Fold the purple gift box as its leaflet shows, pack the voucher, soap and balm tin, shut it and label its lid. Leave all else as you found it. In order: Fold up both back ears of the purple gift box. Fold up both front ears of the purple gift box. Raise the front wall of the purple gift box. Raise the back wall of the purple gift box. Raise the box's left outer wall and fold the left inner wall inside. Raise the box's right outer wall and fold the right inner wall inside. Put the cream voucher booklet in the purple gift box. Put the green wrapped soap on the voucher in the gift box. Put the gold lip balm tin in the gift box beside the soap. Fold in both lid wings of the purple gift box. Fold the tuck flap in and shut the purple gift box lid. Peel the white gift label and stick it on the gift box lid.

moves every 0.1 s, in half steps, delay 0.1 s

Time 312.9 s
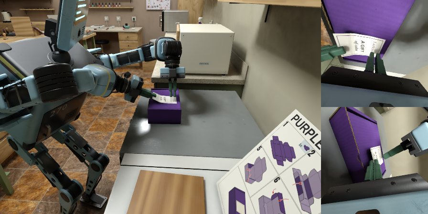C529 R491602459588544518545411499000e426552378 L511601455502593462600497497005e484571546

L501510498
L500510500
L500510500
L502512501
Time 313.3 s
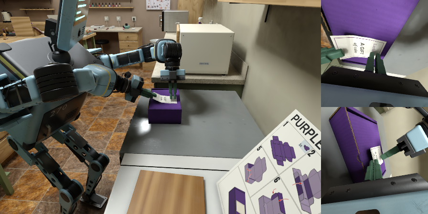C529 R492602460588544518545411499000e426552378 L511604455502593462600497497005e484572547

L502512501
L500500500
hold
hold
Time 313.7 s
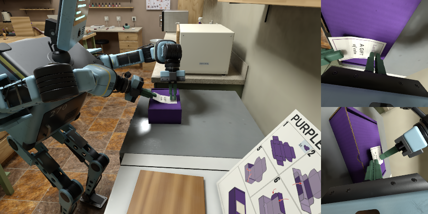C529 R492602460588544518545411499000e426552378 L512604455502593462600497497005e484572547

hold
hold
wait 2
Re504514495
Re510540485
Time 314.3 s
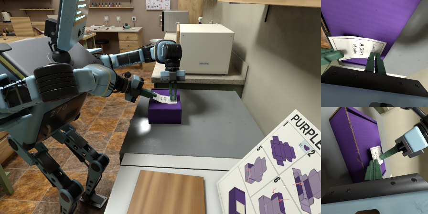C529 R492602460588544518545411499000e426553378 L512604455502593462600497497005e484572547

Re512554481
R500502497e511556483
Re510556487
R501500498500500500512e508544493 L502504501
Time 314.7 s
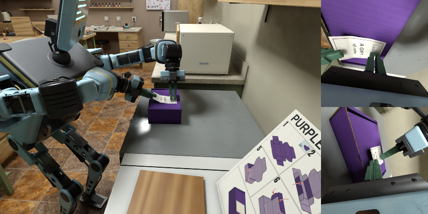C529 R492602460588544518545411499000e429565374 L512604455502593462600497497005e484572547

R501500498 L502510501
R493494499 L502512501
R478486498
R466480499
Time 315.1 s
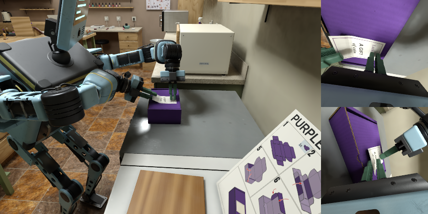C529 R489600460588544519545411499012e429566373 L512604455502592462600496497005e484572547

R464480497
R461474498
R455464496
R452458493
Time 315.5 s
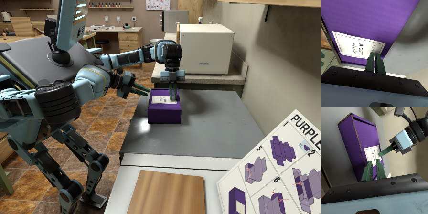C529 R480594459588544519545411499012e427562371 L512604455502592462600497497005e484572547

R452456493
R452456493e483462492 L500504500
R452458493e481458495 L496490502
R462466493e485470496 L483484502
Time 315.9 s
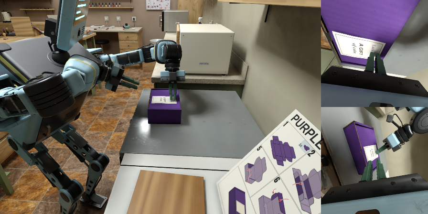C529 R470585457588544518545411499012e423554369 L511604455502593462600497497005e484572547

R480482497 L466488501
L464506500
L480524500
L492518501
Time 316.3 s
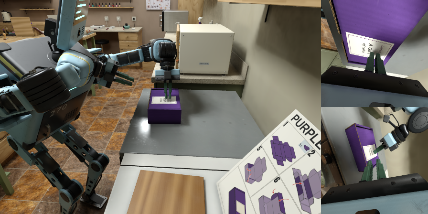C529 R467582457588545518546411499012e422553369 L505604455502593462600497497005e483572549

L494492501
L482484501502500501500
L464488500
R500500500 L463508502
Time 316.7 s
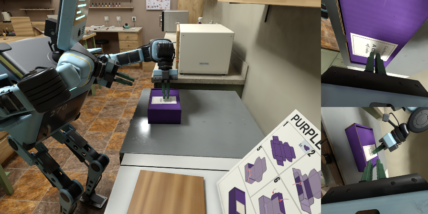C529 R467583457588545518546411499012e422553369 L501603456502593463600497497005e483572550

L479524501
L490516500
L493492499
L480486500
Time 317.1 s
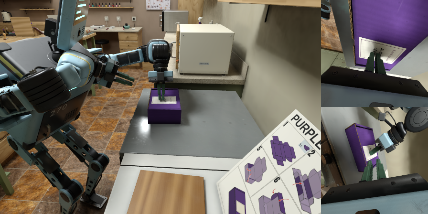C529 R467583457588545518546411499012e422553369 L498604456502593463600497497005e483572551

L464488500e494484508
L463506502e495492509
L479522501
L493526499
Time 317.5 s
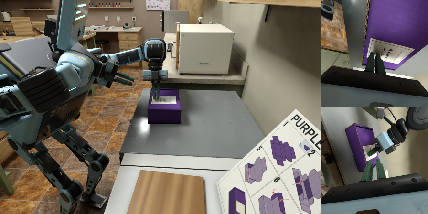C529 R467582457588545518546411499012e422553369 L491605456502593462600497497005e482572552

hold
L499502502
L499482502
L500472500
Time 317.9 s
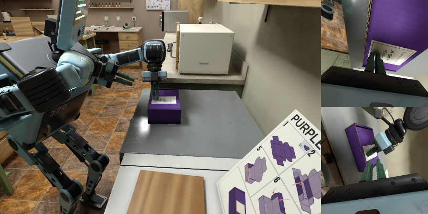C529 R467583457588545518546411499012e422553369 L491604456502593463600497497005e482571552

L498478499
hold
hold
hold
Re503508500
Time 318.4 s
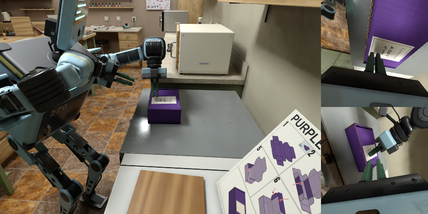C529 R467583457588545518546411499012e422553369 L491601456502593463600497497005e482570552

Re510526500
Re514538501
R501500498500500500533e514540498 L502498501500500500540
R500494490e505528494 L509478515
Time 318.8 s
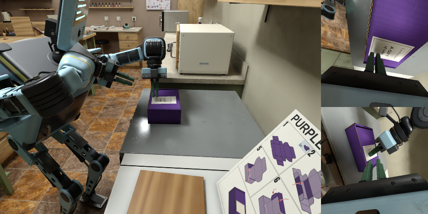C529 R467583457588545518546411499012e425559369 L491601456502593463600497497007e482570552

R499486482e493506487 L517452534
R499482479 L527440549
R499480479 L533442559e481484534
R500482477 L541450568e479486537
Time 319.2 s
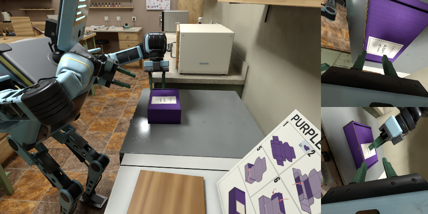C529 R467580453588545518546411499045e423560365 L495591464502593462600497497045e479567557

R500482477 L547460573
R500488484 L551464575
R499494494 L549464574
L533476551
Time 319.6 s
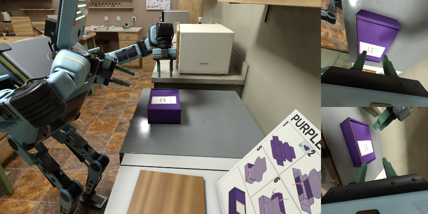C529 R467576449588545518546411499045e420559362 L506582479502593462600497497045e475567564

hold
L503500500
hold
L500500500
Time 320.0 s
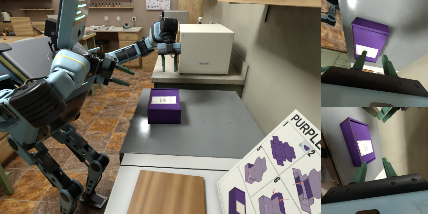C529 R467576449588545518545411499045e420559362 L509580484502593463600497497045e475567564

hold
hold
hold
hold
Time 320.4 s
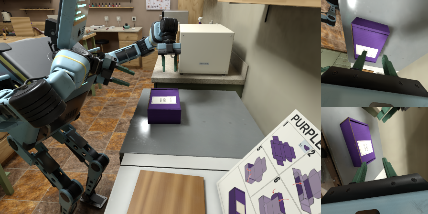C529 R467576449588545518545411499045e420559362 L509580484502593463600497497045e475567564

hold
hold
hold
hold
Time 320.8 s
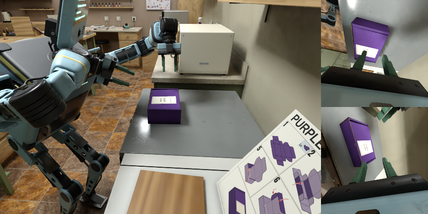C529 R467576449588545518545411499045e420559362 L509580484502593463600497497045e475567564

done
